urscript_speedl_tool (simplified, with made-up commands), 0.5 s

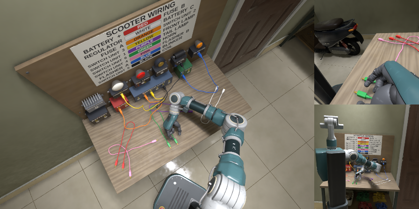R 104 1081 198, 40 69 -60, -83 -1 -56, 19, tips 15 23 124, 15 71 125, 7 44 74, -10 41 66, -21 39 59. Base. Camera 1127, 0 94 34, 100 0 0

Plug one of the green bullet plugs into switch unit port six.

speedl(in_tool([-0.029, 0.016, 0.049, 0.01, -0.02, -0.02]), a=5)
rq_move(230)
set_thumb([0.000, 0.008, 0.000])
set_index([0.000, -0.010, 0.000])
set_middle([0.000, 0.000, 0.000])
set_ring([0.000, 0.000, 0.000])
set_little([0.000, 0.000, 0.000])
set_base([0.000, 0.000, 0.000])
